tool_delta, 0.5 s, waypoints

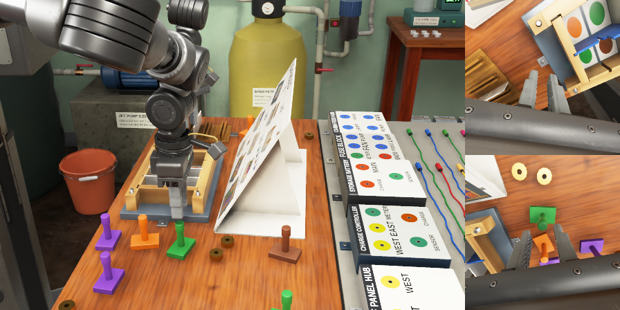R -110 517 800, 0 100 0, -10 0 -100, 34. L -122 509 1197, 0 100 0, -76 0 -65, 16. Base. Camera 624, -1 45 89, 100 2 0

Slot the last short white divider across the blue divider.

R500500500500500500501 L409418503500500572500 B499500500
